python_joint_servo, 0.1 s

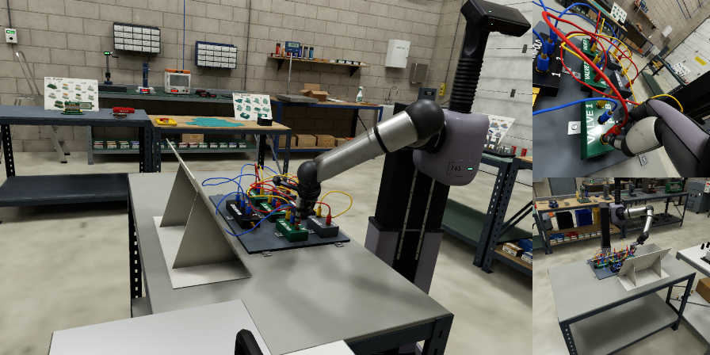R joints 108 19 -63 109 33 -54 122, 109 -482 80, -11 -15 -98, -87 50 2, 3, tips 14 28 104, 13 49 105, 6 38 53, -8 36 47. Torso joints 830. Base. Camera 1104 -745 503, -95 15 -29, 13 99 8
arm.servo_j([1.886, 0.332, -1.099, 1.903, 0.583, -0.945, 2.128])
arm.gripper.move(0.003)
arm.move_thumb(0.014, 0.028, 0.104)
arm.move_index(0.013, 0.049, 0.105)
arm.move_middle(0.006, 0.038, 0.053)
arm.move_ring(-0.008, 0.036, 0.047)
torso.move(0.830)
base.move(0.000, 0.000, 0.000)

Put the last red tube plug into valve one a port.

arm.servo_j([1.880, 0.335, -1.089, 1.898, 0.587, -0.943, 2.132])
arm.gripper.move(0.000)
arm.move_thumb(0.014, 0.051, 0.094)
arm.move_index(0.017, 0.027, 0.094)
